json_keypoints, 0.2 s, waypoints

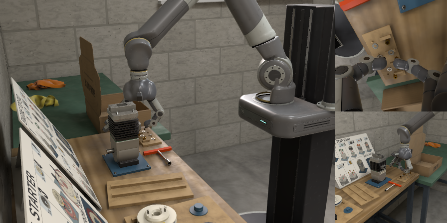R 544 -93 902, 0 0 -100, 93 -37 0, 11, tips 0 -20 157, 30 120 161, 0 14 159, -30 123 159. Base. Camera 898 1036 1364, -35 -88 -33, -92 38 -2
{"arm": {"points": [543.6, -93.0, 1021.9, 529.2, -87.1, 901.9, 558.1, -98.6, 901.9], "thumb": [0.0, -20.3, 157.1], "index": [30.3, 120.4, 160.7], "middle": [0.0, 14.1, 158.6], "ring": [-30.3, 122.7, 158.9]}, "base": [0.0, 0.0, 0.000]}

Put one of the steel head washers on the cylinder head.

{"arm": {"points": [543.7, -93.0, 1012.8, 528.7, -86.8, 892.9, 558.6, -99.0, 892.8], "thumb": [0.0, -18.8, 158.1], "index": [30.3, 123.4, 157.7], "middle": [0.0, 17.0, 160.4], "ring": [-30.3, 125.7, 155.9]}}
